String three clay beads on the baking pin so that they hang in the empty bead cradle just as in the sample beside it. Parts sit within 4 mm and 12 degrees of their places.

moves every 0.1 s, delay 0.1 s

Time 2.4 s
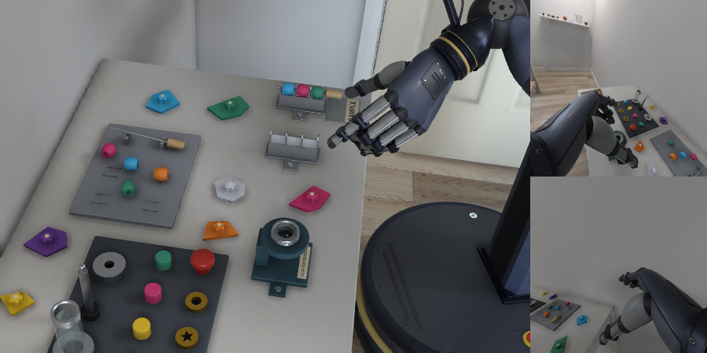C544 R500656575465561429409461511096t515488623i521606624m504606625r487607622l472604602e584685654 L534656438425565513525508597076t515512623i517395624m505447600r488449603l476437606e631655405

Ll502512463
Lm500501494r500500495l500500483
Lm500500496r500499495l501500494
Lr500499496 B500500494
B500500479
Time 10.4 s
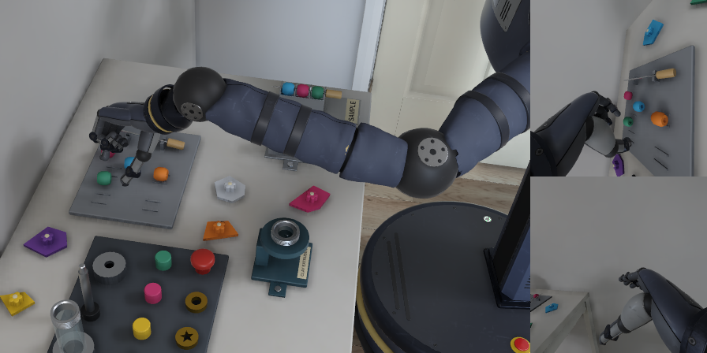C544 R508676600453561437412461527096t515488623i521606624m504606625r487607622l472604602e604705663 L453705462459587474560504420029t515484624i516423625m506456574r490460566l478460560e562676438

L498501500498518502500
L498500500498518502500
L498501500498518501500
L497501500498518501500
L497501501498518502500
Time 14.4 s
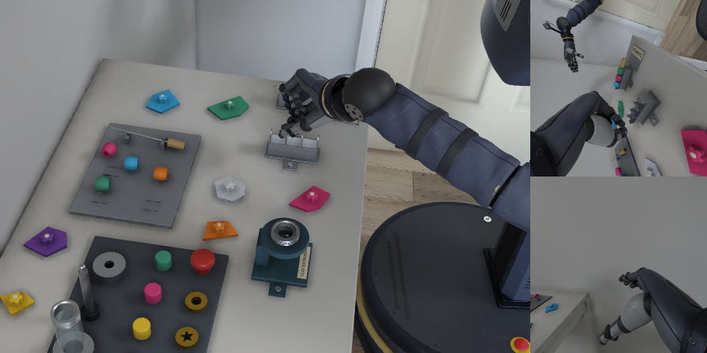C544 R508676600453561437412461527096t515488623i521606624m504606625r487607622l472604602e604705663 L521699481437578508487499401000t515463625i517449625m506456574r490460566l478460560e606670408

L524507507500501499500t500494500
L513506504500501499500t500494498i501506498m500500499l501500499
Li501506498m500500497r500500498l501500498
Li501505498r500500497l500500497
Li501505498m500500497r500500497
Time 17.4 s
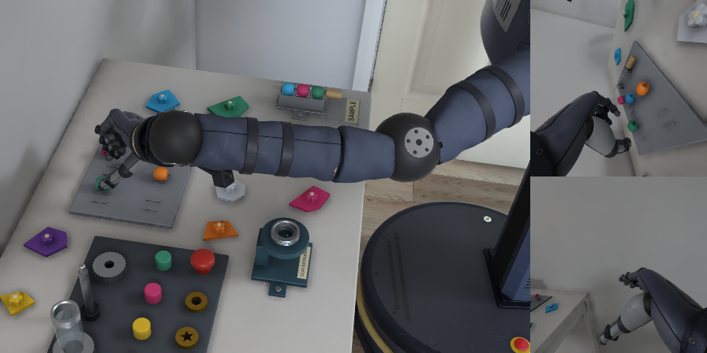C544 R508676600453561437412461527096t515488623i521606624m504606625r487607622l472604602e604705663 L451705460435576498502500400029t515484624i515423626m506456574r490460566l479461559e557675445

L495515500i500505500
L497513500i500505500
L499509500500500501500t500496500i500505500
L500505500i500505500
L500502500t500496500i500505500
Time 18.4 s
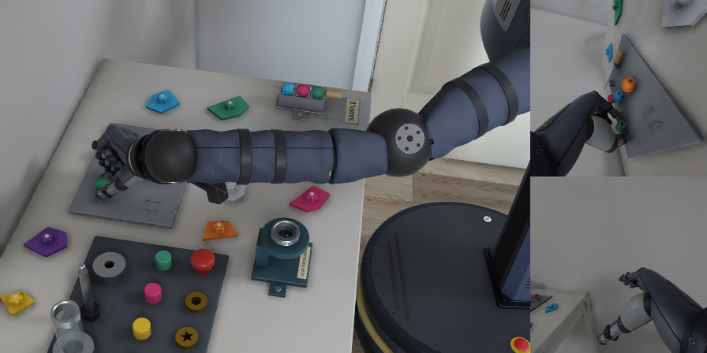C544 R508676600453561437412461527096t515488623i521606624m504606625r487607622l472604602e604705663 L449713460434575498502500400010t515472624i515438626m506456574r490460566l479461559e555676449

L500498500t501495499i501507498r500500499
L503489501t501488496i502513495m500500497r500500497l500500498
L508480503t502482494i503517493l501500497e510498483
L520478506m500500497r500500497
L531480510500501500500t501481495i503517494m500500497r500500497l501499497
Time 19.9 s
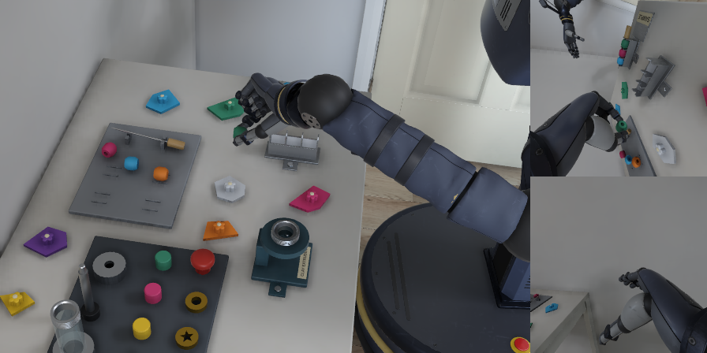C544 R508676600453561437412461527096t515488623i521606624m504606625r487607622l472604602e605705663 L504698477434575505491499400007t515470624i516440626m506456564r490459557l478459551e595677413

L548502517501503500500
L544504516501503499500
L535507512
L524508508500502500500
L513506505
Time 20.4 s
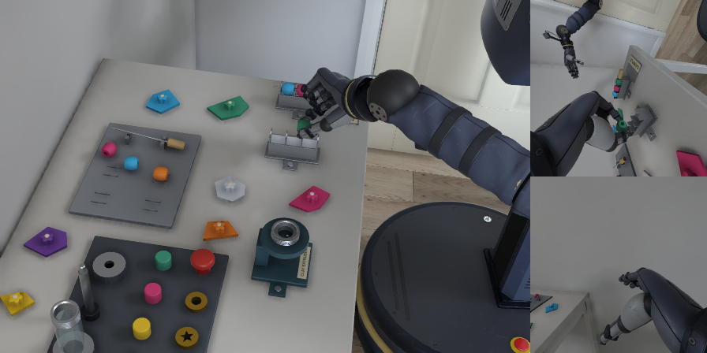C544 R508676600453561437412461527096t515488623i521606624m504606625r487607622l472604602e605705663 L528701485435575508487500401008t516470624i516440626m506455563r490457556l478458551e612667406

hold
hold
hold
hold
L500507500
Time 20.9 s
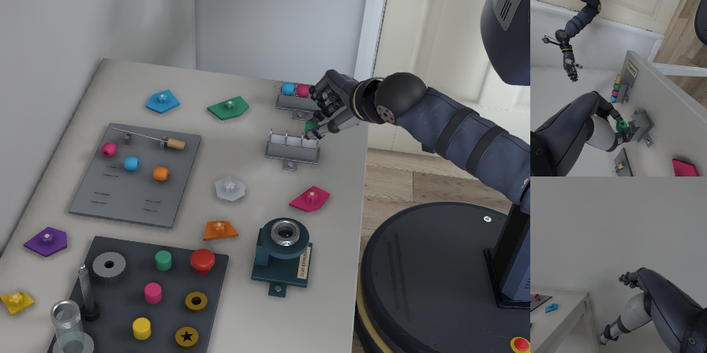C544 R508676600453561437412461527096t515488623i521606624m504606625r487607622l472604602e605705663 L530702486435575509486500401008t516470624i516440626m506455563r490457556l478458551e614665406

L499514500500501500500
L499515500
L500512500500501501500
L500509500
L500505500
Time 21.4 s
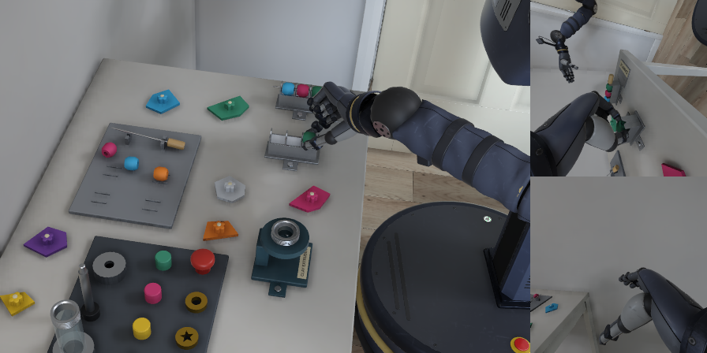C544 R508676600453561437412461527096t515488623i521606624m504606625r487607622l472604602e605705663 L529708486434575510485500401008t516470624i516440626m506455563r490457556l478458551e614666406

L500502500
Lt501483495
hold
hold
L500502500500500500500t501491498i502509497
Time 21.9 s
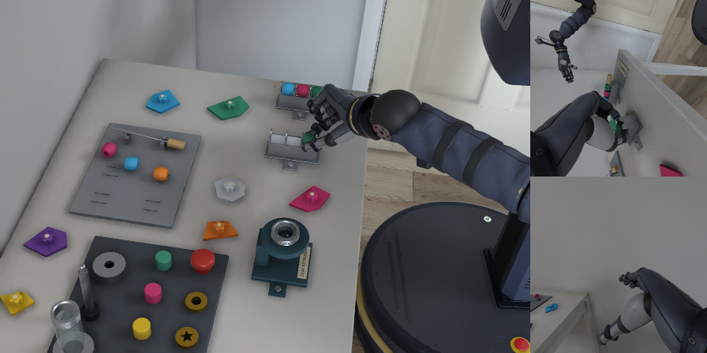C544 R508676600453561437412461527096t515488623i521606624m504606625r487607622l472604602e605705663 L529709486434575510484500401008t515470624i516440626m506455563r490457556l478458551e614667406

Lt501500500i500500501
L500501499t501501500i500498500
L499499499t500503500i499498500
L496491499t501504500i500497499
L491482498t500508500i499491499m500500502r500501502l500501501
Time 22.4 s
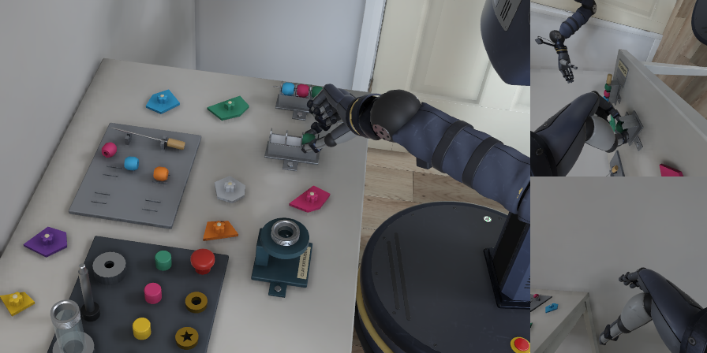C544 R508676600453561437412461527096t515488623i521606624m504606625r487607622l472604602e605705663 L529708486434575510484500401012t515473624i515437626m506455563r490457556l478458551e614667406

L477480495500499499500t500512500i500485499m500502506r501503503l501502505
L462483491500499498500t500508500i500488500m500501504r500502506l500501503e469520509
L453489489500499497500m500501508r500501504l501502505
L450493489500498497500t500501500i500499500r500500503l501501504
L451496489499497497500m500500505r500500502
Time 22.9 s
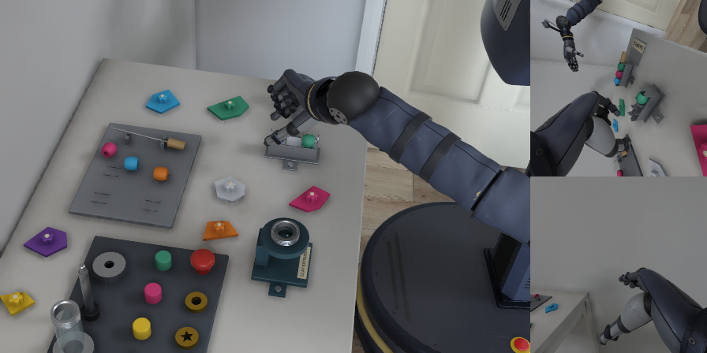C544 R508676600453561437412461527096t515488623i521606624m504606625r487607622l472604602e605705663 L511700482437577509486500401029t515483624i515422626m506456570r490460562l478460556e602674410

L451497489499497497500m500500502r500500502l500500502
L450499488499497496500r500500502
L450501488499498496500m500500501r500500502l500500501
L450502488500498497500r500500502e461496526
L450504488500497498500
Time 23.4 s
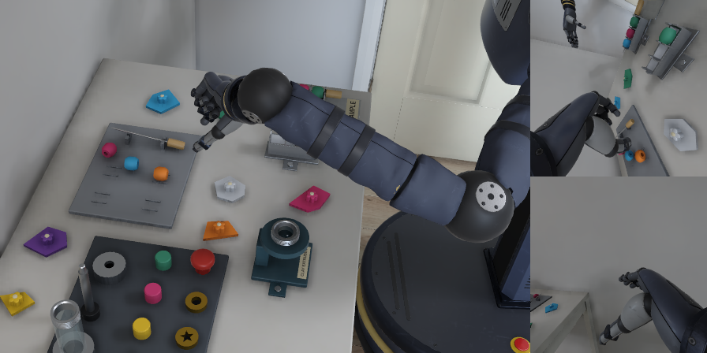C544 R508676600453561437412461527096t515488623i521606624m504606625r487607622l472604602e605705663 L483700476443582506490501401029t515484625i515423625m506457574r490460565l478461559e578681424

L453505489499497498500
L458508490499498498500
L469510492
L482511495499499500500
L492507496
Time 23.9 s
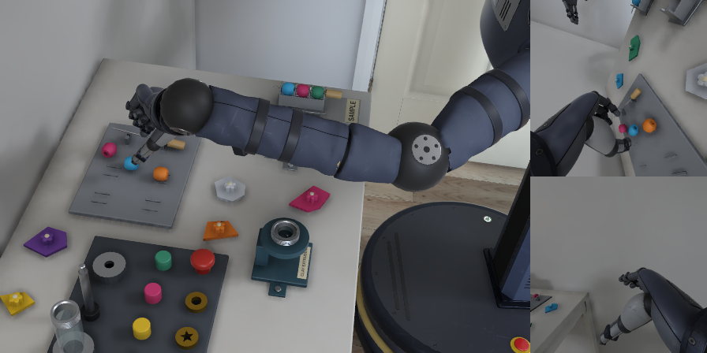C544 R508676600453561437412461527096t515488623i521606624m504606625r487607622l472604602e605705663 L461704472446584505493501400029t515484625i515423625m506456574r490460566l478461559e560676441

hold
L500500499
hold
L499501500t500495500i500504500
L497507500i500505500
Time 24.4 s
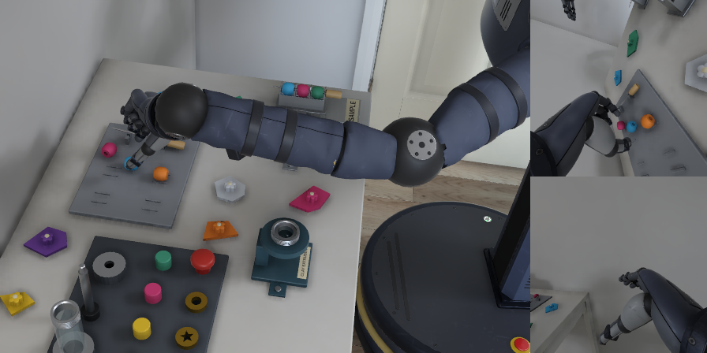C544 R508676600453561437412461527096t515488623i521606624m504606625r487607622l472604602e605705663 L460705472446584504493500400029t515484625i515423625m506456574r490460566l478461559e558675443

L495513501500499500500t500495500i500505500
L495515501t500495500i500505500
L497513500t500496500i500505500
L499509500t500496500i500505500
L500505500t500495500i500505500
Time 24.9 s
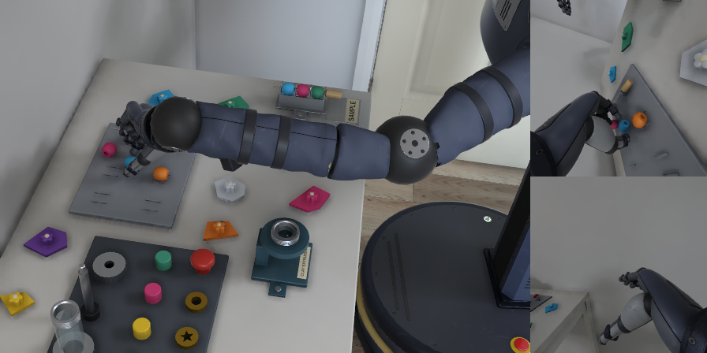C544 R508676600453561437412461527096t515488623i521606624m504606625r487607622l472604602e605705663 L458712472446584503494500400017t515476625i515431625m506456574r490460566l478461559e557677446

L500502500t500495500i500505500
Lt500495500i500505500
Lt500495500i500505500
Lt499495500i500505500
Lt500496499i500504499
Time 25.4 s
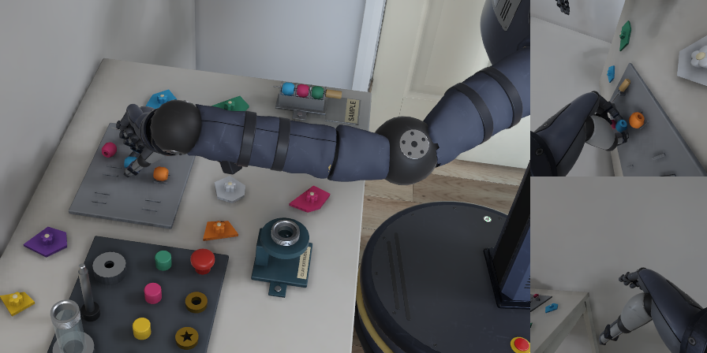C544 R508676600453561437412461527096t515488623i521606624m504606625r487607622l472604602e605705663 L458713472446584503494500400009t515471625i515437626m506456574r490460566l478461559e557678446

L501498500t501490497i502510497m500500498r500499498l501500498
L503489501t502484494i503516494m500500497r500500497
L507480502t502483494i503517494m500500497l501500497
L521476506t502482494i503518493m500500497r500500497
L535477510500501501500i502518494m500500497r500500497l500500498e527504467
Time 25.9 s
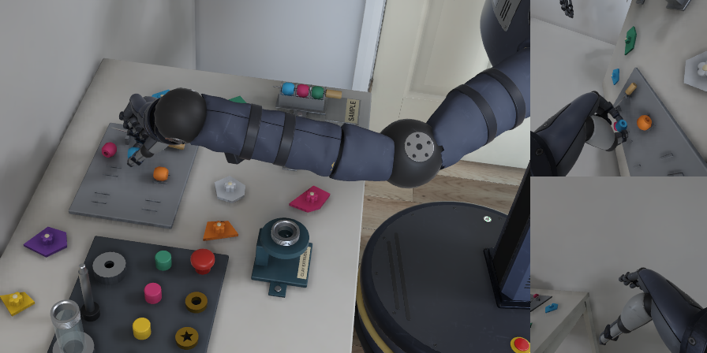C544 R508676600453561437412461527096t515488623i521606624m504606625r487607622l472604602e605705663 L461707473446584503494500400007t515469624i516438625m506456571r490460563l479461557e558677444

L545483512500502500500m500500497r500500497l500500498e532504465
L550489514500503499500i502517494m500500497r500500497l500500498e533505469
L550494515501503500500e533504472
L550496515501502500500m500500497r500499497l500499498
L551498515501502499500
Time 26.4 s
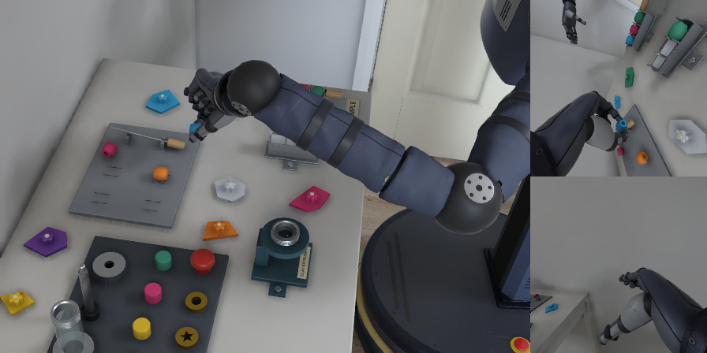C544 R508676600453561437412461527096t515488623i521606624m504606625r487607622l472604602e604705663 L486699479445583505491499400007t515469624i515439626m507456567r490460559l479460554e575679426

L551500515501503499500m500500497l500499498
L548502515
L543504513500502500500m500499498r499499499l500499499
L533506510
L522507507
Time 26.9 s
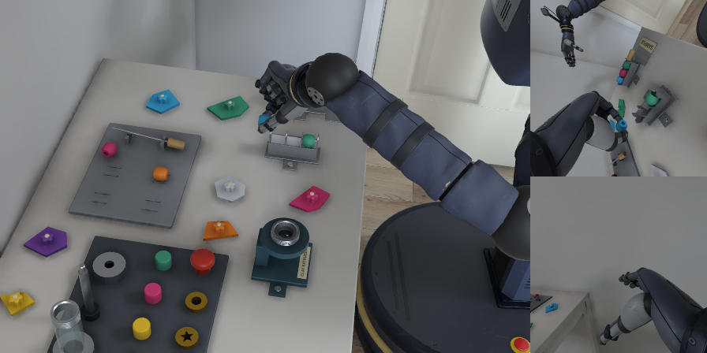C544 R508676600453561437412461527096t515488623i521606624m504606625r487607622l472604602e604705663 L512700486445583506487499401007t515469624i515439626m507455563r490459557l478459552e592678415

L511505503r500498499
hold
L500500500
hold
L500501500
L500507500500501499500
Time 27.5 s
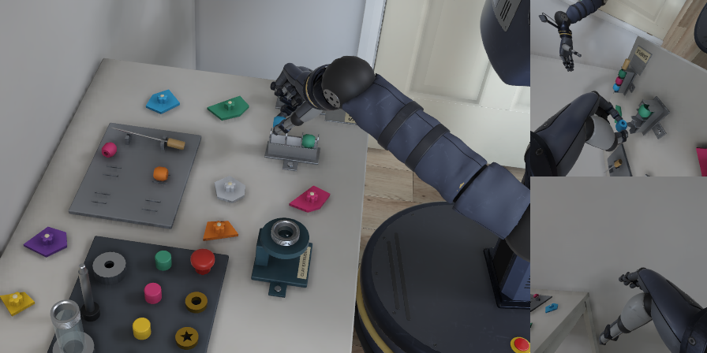C544 R508676600453561437412461527096t515488623i521606624m504606625r487607622l472604602e604705663 L517702487446584507487500401007t515469624i515439626m507455563r490457556l478458551e596677413

L499513500
L499514500500501500500
L500512500500501500500
L500509500
L500506500
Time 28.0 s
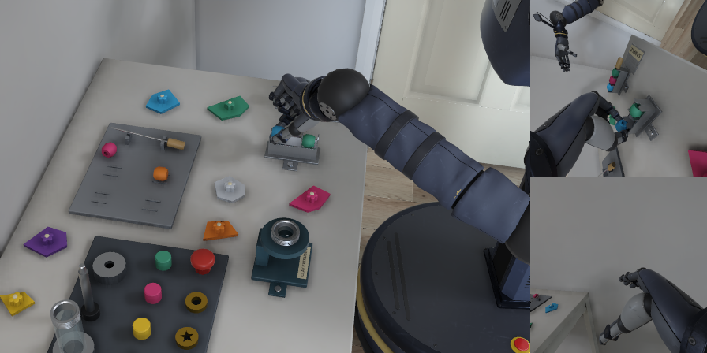C544 R508676600453561437412461527096t515488623i521606624m504606625r487607622l472604602e604705663 L516708488447584508485500401007t515469624i515439626m507455563r490457556l478458551e597679413

hold
hold
hold
Lt501491498i501509497
Lt501500500i500501500
Lt500502500i500499500
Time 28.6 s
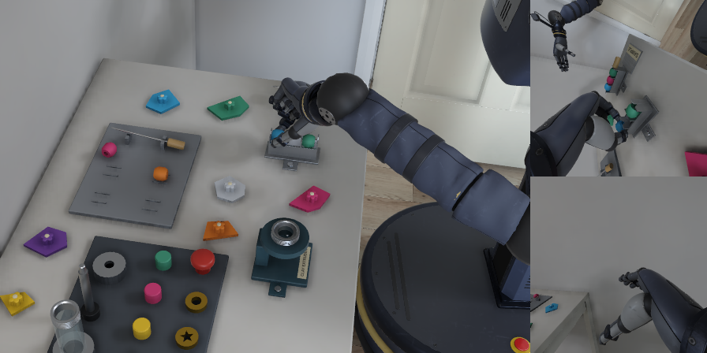C544 R508676600453561437412461527096t515488623i521606624m504606625r487607622l472604602e604705663 L516709488446584508485500401008t515469624i515438626m507455563r490457556l478458551e597679413

L499499499t500503500i500497500
L496490499t500503500i500496500
L490481499500498500500t501507500i500491500m500500502r500501502l500501502e490495502
L478481498500492500500t501511500i500487500m500499504r500503503l500501504e484496505
L468485497500485500500m500502508r500501505l500501503
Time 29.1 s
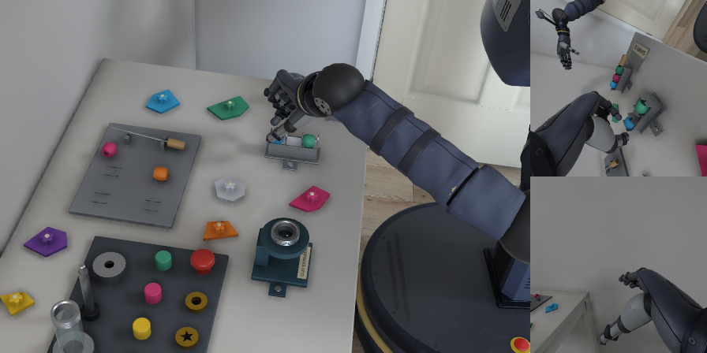C544 R508676600453561437412461527096t515488623i521606624m504606625r487607622l472604602e604705663 L513704487446584506488500401018t515476624i515431626m507455564r490458557l478459552e595678413

L465491498500482500500t500506500m500502508r500501503l501502503
L467494498500481501500i500499500r500499505l501502503
L469496498500481501500m499500503r500501505l501501504
L470497498500481500500r500501505
L471498498500481501500m500500501
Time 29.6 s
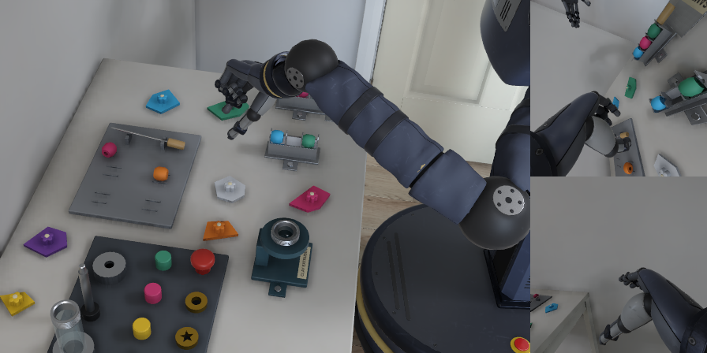C544 R508676600453561437412461527096t515488623i521606624m504606625r487607622l472604602e604705663 L495700486448584488522500403029t515484624i515423626m506457573r490459564l479461558e583679420

L472499498499481501500l500500501
L472499498499481500500
L472499499500481500500
L472501499500482501500
L472501498499482501500
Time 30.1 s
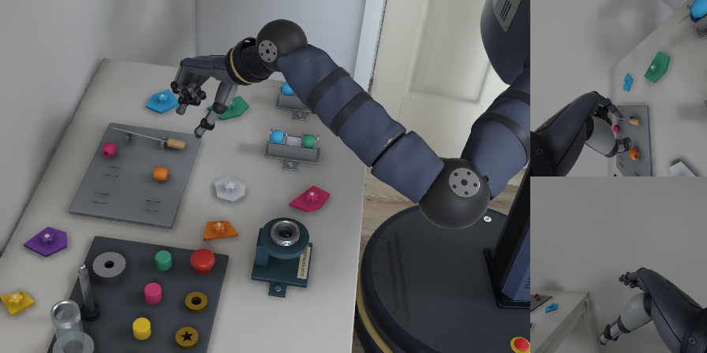C544 R508676600453561437412461527096t515488623i521606624m504606625r487607622l472604602e604705663 L479699484456584470556500417029t515484624i515423626m506457574r490460566l478461559e572680429

L472501498499481501500
L471501498500481501500
L469503497500481500500
L467504497500481500500
L465506497499482500500
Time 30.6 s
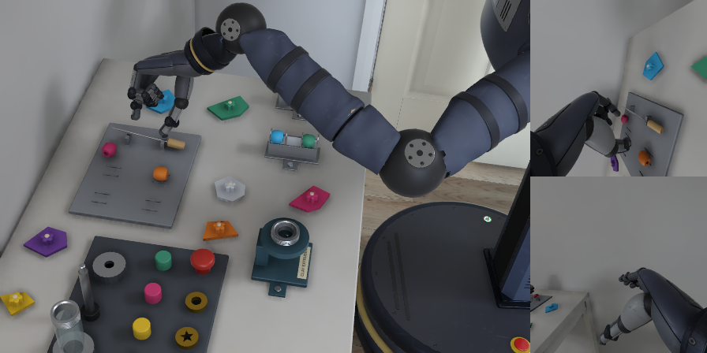C544 R508676600453561437412461527096t515488623i521606624m504606625r487607622l472604602e604705663 L463700483469584456582500442029t515484624i515423626m506457574r490460566l478461559e560680443

L465507497499483501500
L472509498499487501500
L481511498500493500500
L491507498
L498503499500500501500
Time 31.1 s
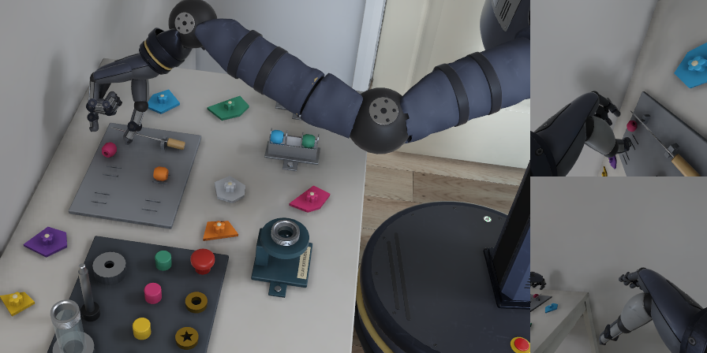C544 R508676600453561437412461527096t515488623i521606624m504606625r487607622l472604602e604705663 L448705482481584450593499463029t515484624i515423626m506457574r490460566l478461559e550677461

hold
hold
L499507498t500496500i500505500
L498514496t500495500i500506500
R500500500 L498515496t500495500i500506500
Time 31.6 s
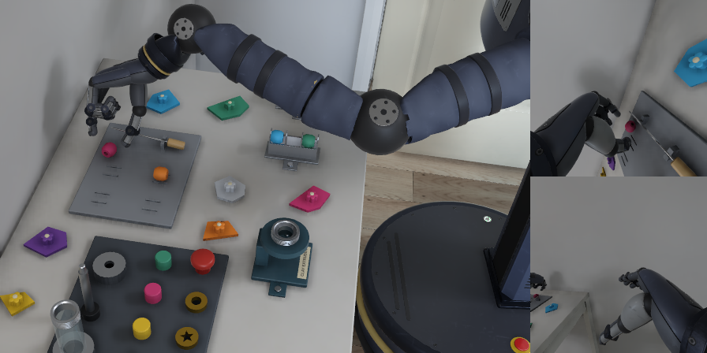C544 R508676600453561437412461527096t515488623i521606624m504606625r487607622l472604602e604705663 L448707481480584450593500463026t515482624i515425626m506457574r490460566l478461559e550678461

L498512497499499500500t500495500i500506500
L499509499t500496500i500506500
L500506500500500500500t500496500i500506500
Lt500496500i500507500
Lt500495500i500507500
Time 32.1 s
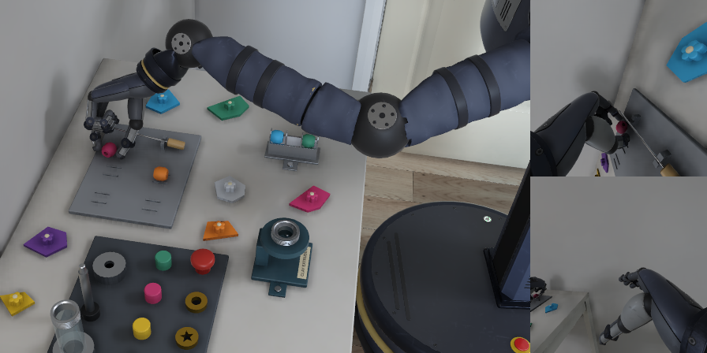C544 R508676600453561437412461527096t515488623i521606624m504606625r487607622l472604602e605705663 L447713480480584449593500463015t515476625i515434626m507457574r490460566l478461559e551680462

Lt500495500i501507500
Lt500495500i501507500
Lt500496499i501506498
L501499500t501490497i502512495m500500498r500499498l501499498
L504490500t502483495i503517493m500500497r500500497
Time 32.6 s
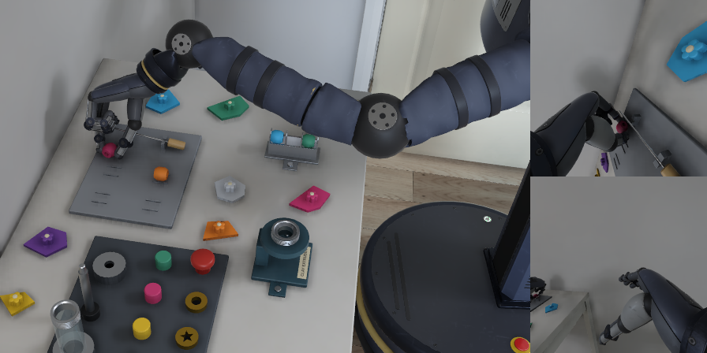C544 R508676600453561437412461527096t515488623i521606624m504606625r487607622l472604602e605705663 L447712480480584449593500463009t515473625i516440626m507457574r490460566l478461559e551680462

L508480501500502500500t501484495i502514495m500500497l501499497e502491488
L521476503500508500500t501490497i501508497m500500497r500500497e511496473
L534479503500515500500t501492498i501507498m500500497r500500497l500500498
L539485503500518500500i501508497m500500497r500500497l500500498
L539490503501518500500t501490498i501510497m500500497r500500497l500500498
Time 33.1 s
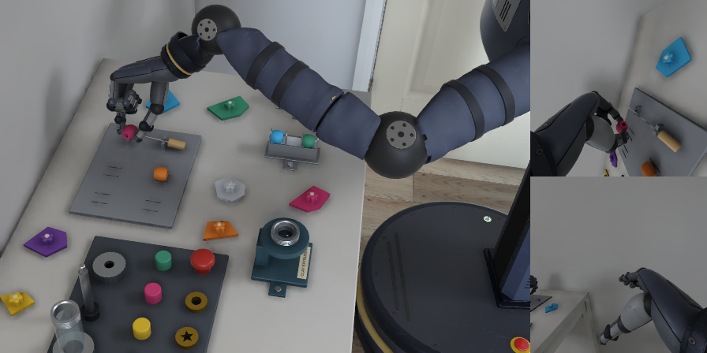C544 R508676600453561436412461527096t515488623i521606624m504606625r487607622l472604602e604705663 L458703481472583453586500449008t515472624i516440626m507457569r490460562l479460556e555679451

L537494503501519499500t501488497i501512496m500500497l500499498
L535495503500519499500t501486496i502513495m500500497r500499497l500499498
L534496503500519499500t502484496i503515495m500500497l500499498
L533497503500519499500t502482495i503516494l500499498
L532498503501519500500m500499498r499499498
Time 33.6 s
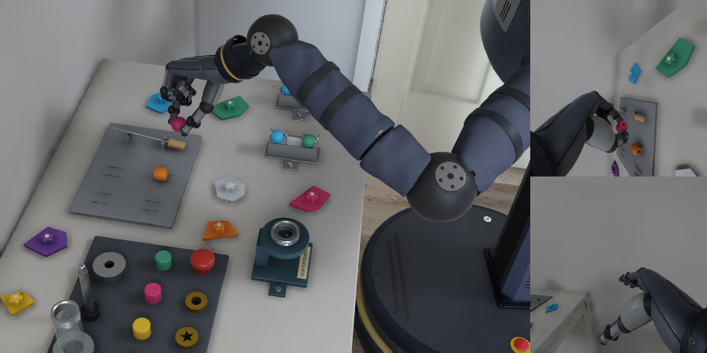C544 R508676600453561437412461527096t515488623i521606624m504606625r487607622l472604602e604705663 L477699483458584465563500422008t515472624i516441625m507456564r490459558l478459552e568681433

L532498502501519500500t502483495i502517494
L532498502500519499500m500499499
L532499502500519499500r500498499
L532500502501519500500
L533500503501519500500e524491484
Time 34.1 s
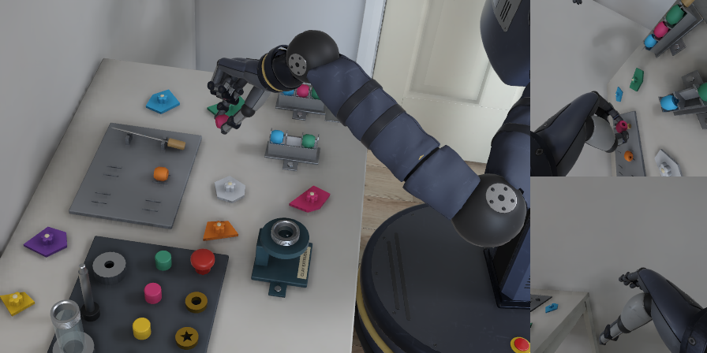C544 R508676600453561437412461527096t515488623i521606624m504606625r487607622l472604602e604705663 L495699484448584482531499405008t516471624i516441626m507455563r490457556l478458551e581679421

L534500503500519499500
L535501503500519499500
L538503503501519500500
L538504503501518500500
L531506502500512500500
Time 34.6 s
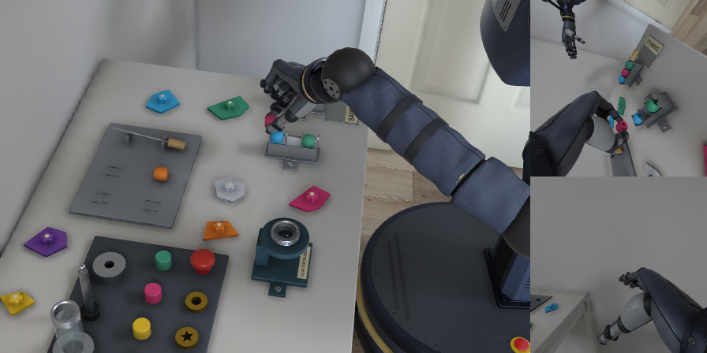C544 R508676600453561437412461527096t515488623i521606624m504606625r487607622l472604602e605705663 L515699486445584502496500400008t516471624i516441626m507455563r490457556l478458551e595675413

L522507502500507499500
L511504502t501486496i502514495
Lt501491498i501509497l500500499
Lt501493498i501507497
L500500500l501500500
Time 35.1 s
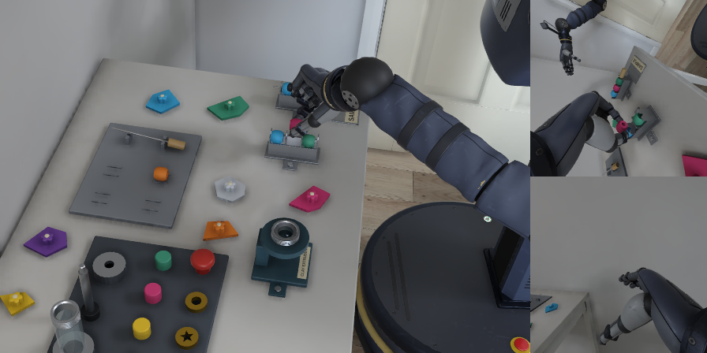C544 R508676600453561437412461527096t515488623i521606624m504606625r487607622l472604602e604705663 L523702487446584507487500401009t516472624i516440626m507455563r490457556l478458551e602673410

L500501500i501508498r500500501
L500507500500501500500m500500501
L499513500500501501500
L499515500
L500513500
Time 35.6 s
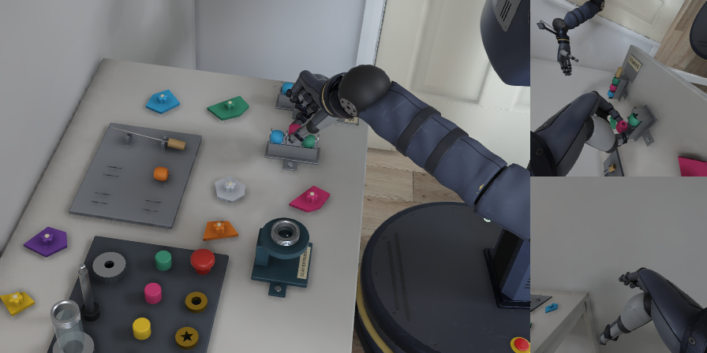C544 R508676600453561437412461527096t515488623i521606624m504606625r487607622l472604602e604705663 L523705487446584508486500401009t516472624i515440626m507455563r490457557l479458551e602673410

L501509501500501500500
L500506501
L500503500
hold
Lt501491498i502510497
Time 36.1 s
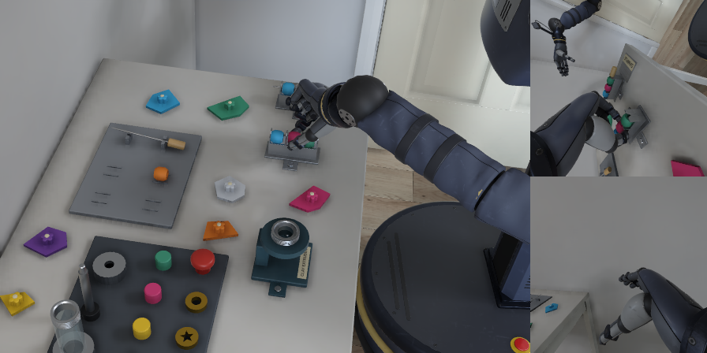C544 R508676600453561437412461527096t515488623i521606624m504606625r487607622l472604602e604705663 L523709487446583508485500401009t516472624i515440626m507455564r490457557l479458551e603674410

Lt501489498i502512496m500500499
Lt501491498i502510497
Lt500497499i500503499m499500500
Lt500501500i500499500m500500501
Lt500502500i499498500
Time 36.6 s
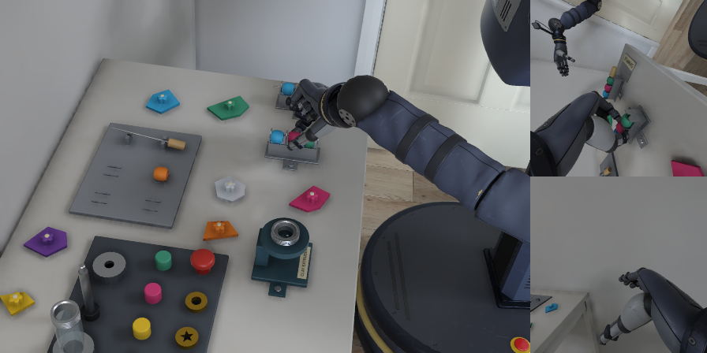C544 R508676600453561437412461527096t515488623i521606624m504606625r487607622l472604602e604705663 L523709487445583508485500401010t515472624i515440626m506455563r490457557l479458551e603674410

L499499500t500503500i499497500
L497490500t500505500i499496500
L491481499t500510500i500487499m500500503r500502504l500500503
L477480498t500506500i500489499m499499504r500501504l500501503
L463483497500500499500t500502500i500493500m499500505r500502506l501502506
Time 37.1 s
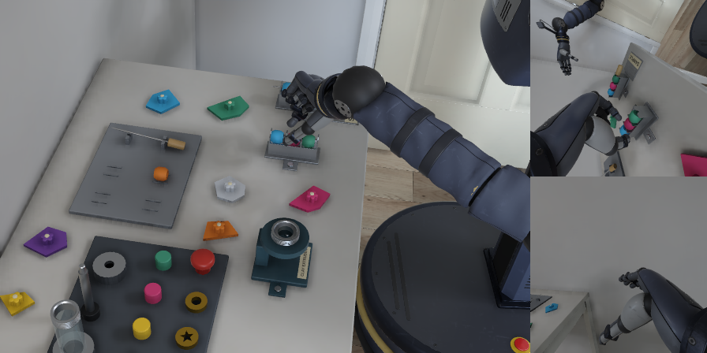C544 R508676600453561437412461527096t515488623i521606624m504606625r487607622l472604602e604705663 L520704487446584508485500401022t515480624i515430625m507455565r490458559l479458553e601675410

L454490497500500498500m500500506r500500504l501502504e460509519
L450495496500499498500m500501505r500500502l500500503e459506522
L449498496499499498500m500501504r500500502l500500502e460505525
L451502496499500498500m500501503e461503527
L454506496e464501527
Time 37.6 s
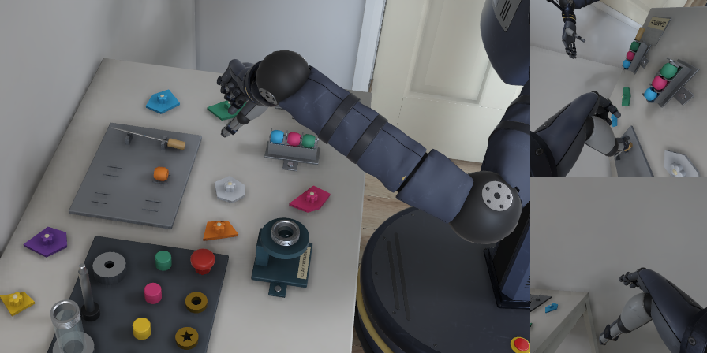C544 R508676600453561437412461527096t515488623i521606624m504606625r487607622l472604602e605705663 L494700486449586508485500401024t515480624i515426626m506456573r490459564l479460558e580679422

L458509497500499499500r500501501l500501501e470499525
L470511497r500501501
L482511498499500500500
L492507498r500500501
hold
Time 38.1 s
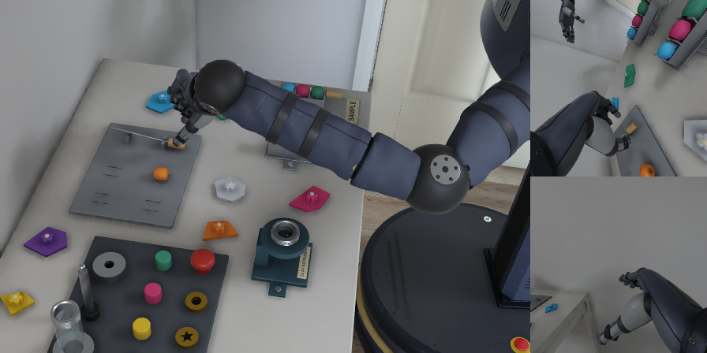C544 R508676600453561437412461527096t515488623i521606624m504606625r487607622l472604602e605705663 L477705485451587508485500401023t515480624i515426626m506457574r490460566l478461559e566679435

hold
hold
L498507501500499501500t500496500i500507499
L496514501
L496515501t500496500i500506500
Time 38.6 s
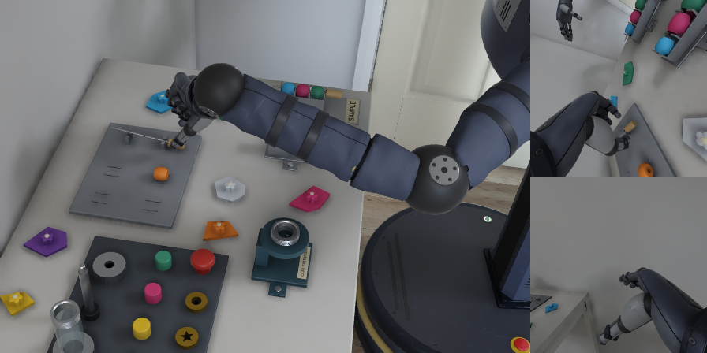C544 R508676600453561437412461527096t515488623i521606624m504606625r487607622l472604602e605705663 L476707485450587507486500401020t515478624i515429625m506457574r490460566l479461559e566680435

L497513501t500496500i500504500
L499509501i500504500
L500506500500499500500t499496500i500505500
Lt499496500i500505500
Lt500496500i501505500
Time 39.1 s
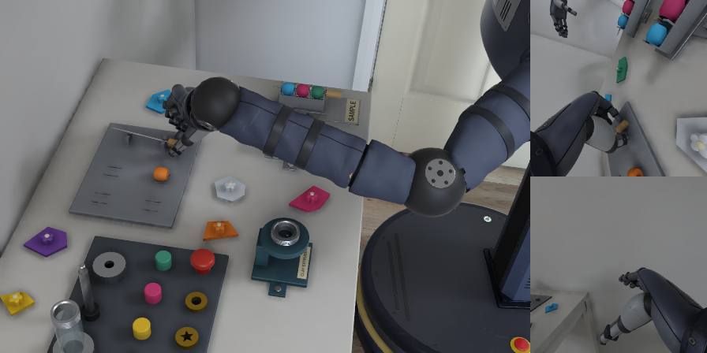C544 R508676600453561437412461527096t515488623i521606624m504606625r487607622l472604602e605705663 L475713485450586507487500401012t515473624i515436626m506457574r490460566l479461559e566683436

Lt501496500i501506500
Lt500496500i501506500
Lt500496500i501507500
Lt500496500i501508499
Lt500499500i500504499
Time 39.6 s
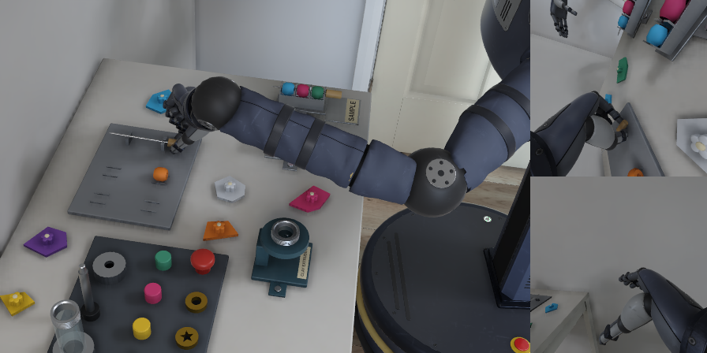C544 R508676600453561437412461527096t515488623i521606624m504606625r487607622l472604602e605705663 L475712485450586507487500401004t515468624i516441627m506457574r490460566l479461559e566683436

Lt501493498i502509497m500500499r500500499l500500499
Lt502485495i503515494m500500497r500500497l501500497
Lt502481494i503518493
Lt501482494m500500497r500500497l501499497
Lt501481494i503518493m500500497r500500497l501501498
